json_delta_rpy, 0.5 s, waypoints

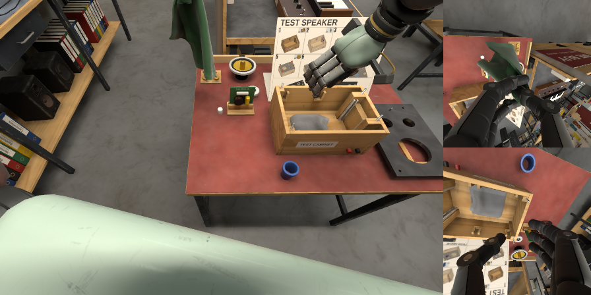R 568 -143 1073, 12 25 -96, -55 82 15, 39, tips 0 -29 145, 23 28 147, 0 28 147, -23 28 146. L 663 239 1227, 49 -8 -87, 86 22 46, 0, tips 0 4 143, 23 10 141, 0 -11 149, -23 5 142. Base. Camera 122 16 1403, 52 12 -85, 23 -97 0

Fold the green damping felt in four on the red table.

{"right": {"position": {"x": -21.9, "y": 19.5, "z": 3.0}, "rotation": {"roll": 7.8, "pitch": -5.4, "yaw": 6.9}, "thumb": {"thumb_x": 0.0, "thumb_y": -0.4, "thumb_z": 0.1}, "index": {"index_x": 0.0, "index_y": 0.1, "index_z": -0.3}, "middle": {"middle_x": 0.0, "middle_y": -0.1, "middle_z": 0.1}, "ring": {"ring_x": 0.0, "ring_y": 0.4, "ring_z": 0.1}}, "left": {"position": {"x": -39.6, "y": 8.9, "z": 10.9}, "rotation": {"roll": -1.0, "pitch": 2.9, "yaw": -1.8}, "thumb": {"thumb_x": 0.0, "thumb_y": -16.7, "thumb_z": -10.1}, "index": {"index_x": 0.0, "index_y": 0.2, "index_z": -0.3}, "middle": {"middle_x": 0.0, "middle_y": 17.8, "middle_z": -6.9}, "ring": {"ring_x": 0.0, "ring_y": 0.2, "ring_z": -0.4}}}
